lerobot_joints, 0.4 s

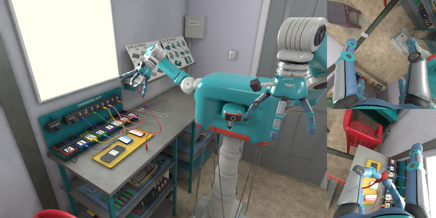R joints 33 119 3 129 -88 80 -19, 379 -426 425, 66 -28 -69, -41 -91 -2, 7, tips 0 -10 110, 83 0 119, 0 10 110, -78 0 121. L joints 127 36 -104 32 -52 113 -68, 538 219 488, 0 -1 -100, 0 -100 1, 126, tips 0 73 123, 73 0 123, 0 -73 123, -73 0 123. Torso joints 515. Base. Camera 1077 224 741, -75 -50 -42, -55 83 -2
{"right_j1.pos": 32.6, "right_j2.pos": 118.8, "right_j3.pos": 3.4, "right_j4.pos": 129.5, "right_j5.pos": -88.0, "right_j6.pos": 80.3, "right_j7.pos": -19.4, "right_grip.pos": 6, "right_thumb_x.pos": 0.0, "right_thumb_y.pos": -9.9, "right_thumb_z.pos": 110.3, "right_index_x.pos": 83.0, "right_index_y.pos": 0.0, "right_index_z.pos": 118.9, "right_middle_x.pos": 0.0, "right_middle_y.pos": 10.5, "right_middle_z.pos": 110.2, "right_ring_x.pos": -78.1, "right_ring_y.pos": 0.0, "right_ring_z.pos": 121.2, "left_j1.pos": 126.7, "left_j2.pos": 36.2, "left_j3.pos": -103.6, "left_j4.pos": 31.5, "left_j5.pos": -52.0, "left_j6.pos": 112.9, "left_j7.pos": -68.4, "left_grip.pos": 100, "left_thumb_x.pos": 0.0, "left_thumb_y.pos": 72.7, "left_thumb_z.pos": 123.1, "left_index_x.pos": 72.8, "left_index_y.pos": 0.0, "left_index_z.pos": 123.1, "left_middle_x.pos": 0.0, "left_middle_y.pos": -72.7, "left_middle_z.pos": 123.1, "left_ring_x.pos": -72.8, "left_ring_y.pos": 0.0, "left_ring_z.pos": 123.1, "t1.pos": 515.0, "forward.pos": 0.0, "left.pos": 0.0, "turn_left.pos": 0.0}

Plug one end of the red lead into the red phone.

{"right_j1.pos": 30.3, "right_j2.pos": 119.4, "right_j3.pos": 4.6, "right_j4.pos": 129.2, "right_j5.pos": -87.7, "right_j6.pos": 79.4, "right_j7.pos": -19.4, "right_grip.pos": 0, "right_thumb_x.pos": 0.0, "right_thumb_y.pos": 1.0, "right_thumb_z.pos": 102.0, "right_index_x.pos": 84.1, "right_index_y.pos": 0.0, "right_index_z.pos": 117.9, "right_middle_x.pos": 0.0, "right_middle_y.pos": -6.4, "right_middle_z.pos": 96.6, "right_ring_x.pos": -78.0, "right_ring_y.pos": 0.0, "right_ring_z.pos": 121.3, "left_j1.pos": 126.7, "left_j2.pos": 36.1, "left_j3.pos": -103.7, "left_j4.pos": 31.3, "left_j5.pos": -52.0, "left_j6.pos": 112.9, "left_j7.pos": -68.4, "left_grip.pos": 100, "left_thumb_x.pos": 0.0, "left_thumb_y.pos": 72.7, "left_thumb_z.pos": 123.1, "left_index_x.pos": 72.8, "left_index_y.pos": 0.0, "left_index_z.pos": 123.1, "left_middle_x.pos": 0.0, "left_middle_y.pos": -72.8, "left_middle_z.pos": 123.1, "left_ring_x.pos": -72.8, "left_ring_y.pos": 0.0, "left_ring_z.pos": 123.1, "t1.pos": 515.0, "forward.pos": 0.2, "left.pos": 0.0, "turn_left.pos": 0.0}
